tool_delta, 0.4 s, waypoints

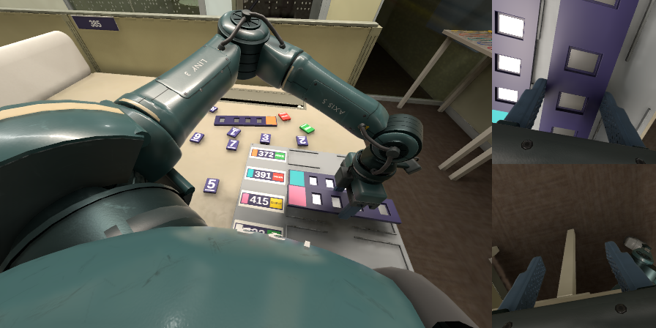R 569 351 110, 1 100 0, -18 0 -98, 72. L 240 396 215, 0 100 0, -16 0 -99, 63. Base. Head 42 49. Camera 461, 0 76 65, 100 0 0

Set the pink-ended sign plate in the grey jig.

R500500500 L510503511500500501490 B500500500 E499500
